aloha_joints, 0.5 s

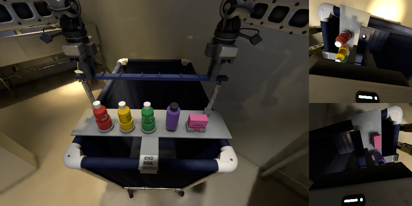R joints 108 34 -101 72 -76 94 -52, 537 -217 251, 0 0 -100, -100 3 0, 23. L joints 111 34 -108 68 -72 91 -61, 549 243 252, 0 0 -100, 100 -3 0, 23. Torso joints 456. Base. Head 0 42. Camera 124 0 486, 74 0 -67, 0 -100 0
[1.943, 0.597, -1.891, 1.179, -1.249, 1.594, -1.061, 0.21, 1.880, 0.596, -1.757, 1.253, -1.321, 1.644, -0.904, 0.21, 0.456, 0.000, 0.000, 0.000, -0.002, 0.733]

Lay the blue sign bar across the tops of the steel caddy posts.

[1.915, 0.606, -1.896, 1.201, -1.264, 1.559, -1.050, 0.00, 1.852, 0.606, -1.766, 1.277, -1.339, 1.609, -0.884, 0.00, 0.456, 0.000, 0.000, 0.000, -0.001, 0.732]
